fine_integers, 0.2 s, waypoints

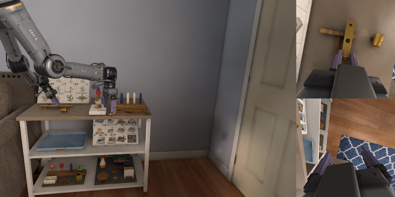R 533 -34 879, 0 0 -100, 0 -100 0, 94. L 360 546 772, 41 -19 -89, -42 -91 0, 26. Base. Camera 51 -1058 1225, 58 78 -24, 81 -59 5
53304,-3361,87878,-31416,3,2,9400,35976,54608,77248,28900,-6413,6854,2576,0,0,0

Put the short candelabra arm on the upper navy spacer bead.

53286,-3364,87910,-31416,2,1,9400,36441,54385,78290,28902,-6409,6864,1480,7,-8,-1
